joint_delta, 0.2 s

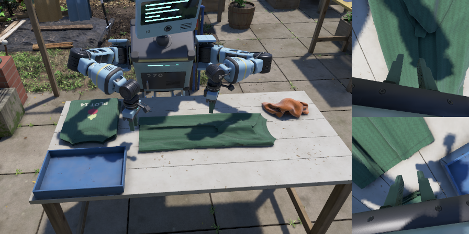R joints 149 30 -114 94 -68 79 -13, 544 -155 904, 0 0 -100, 94 -34 0, 27. L joints 134 55 -89 122 100 -95 -43, 438 237 908, 1 1 -100, 94 -35 1, 27. Torso joints 310. Base. Camera 1601 -22 1798, -78 5 -63, 6 100 0

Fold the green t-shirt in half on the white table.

R499490492491504492567503 L496445498504500513488503 T501 B500500500
